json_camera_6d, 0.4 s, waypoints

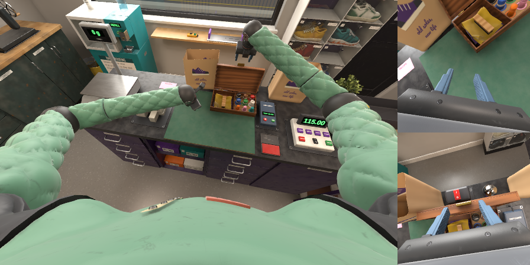R 271 -451 891, 9 12 99, 98 16 -11, 68. L -12 -179 878, 23 -1 97, 49 87 -11, 48. Base. Head 0 58. Camera 1680, 0 -52 -85
{"right": {"position": [0.271, -0.451, 0.891], "rotation": [0.166, -0.981, 0.102, 0.982, 0.155, -0.105], "gripper": 0.068}, "left": {"position": [-0.012, -0.179, 0.878], "rotation": [0.841, -0.499, -0.207, 0.488, 0.866, -0.108], "gripper": 0.048}, "base": [0.000, 0.000, 0.000], "head": [-0.002, 1.010]}

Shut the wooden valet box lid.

{"right": {"position": [0.271, -0.451, 0.894], "rotation": [0.166, -0.981, 0.101, 0.982, 0.155, -0.105], "gripper": 0.068}, "left": {"position": [-0.014, -0.178, 0.877], "rotation": [0.845, -0.491, -0.213, 0.480, 0.871, -0.105], "gripper": 0.048}, "base": [0.000, 0.000, 0.000], "head": [-0.002, 1.010]}
